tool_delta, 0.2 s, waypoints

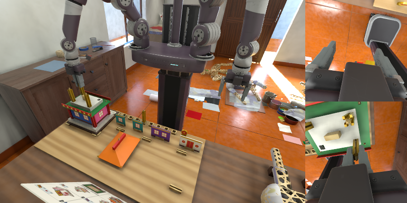R -407 423 760, 0 100 0, -91 0 42, 15. L 387 401 623, 0 100 -1, -91 1 41, 94. Base. Camera 1384, 1 58 82, 100 -1 0

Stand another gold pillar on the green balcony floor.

R500500506500500500514 L500500500499499500500 B500500500
